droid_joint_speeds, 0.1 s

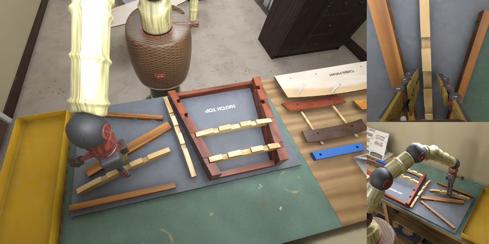R joints 7 41 20 65 0 54 -122, 754 -93 65, 0 0 -100, 91 42 0, 39. Torso joints 245. Base. Camera 942 99 684, -51 2 -86, 4 100 1

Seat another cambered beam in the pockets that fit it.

[0.00, 0.07, 0.02, -0.03, 0.00, -0.05, 0.04, 0.94, 0.000, 0.000, 0.000, 0.00]
